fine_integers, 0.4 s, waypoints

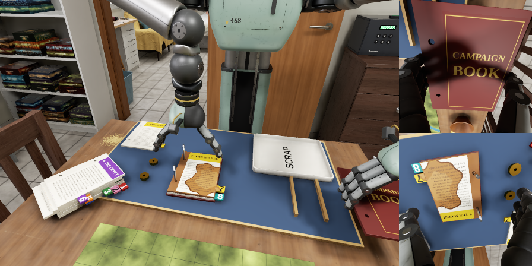R 496 -150 112, 0 -2 -100, -9 -100 2, 126, tips 0 -89 137, 23 87 139, 0 87 139, -23 87 139. L 615 293 120, 0 -4 -100, 4 100 -4, 126, tips 0 79 143, 23 -72 146, 0 -71 146, -23 -71 146. Base. Camera 1013 -24 506, -83 -15 -54, -17 99 -1
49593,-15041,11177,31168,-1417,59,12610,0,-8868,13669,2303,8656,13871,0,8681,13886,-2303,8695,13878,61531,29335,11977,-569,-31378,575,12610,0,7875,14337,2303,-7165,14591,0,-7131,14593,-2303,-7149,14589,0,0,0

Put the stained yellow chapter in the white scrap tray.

48811,-12215,11160,31223,-538,12,12610,0,-8897,13686,2303,8693,13851,0,8717,13866,-2303,8731,13858,61520,29333,12014,-570,-31379,578,11739,0,6056,14962,2303,-6304,14804,0,-5916,14915,-2303,-6189,14870,-5,6,2
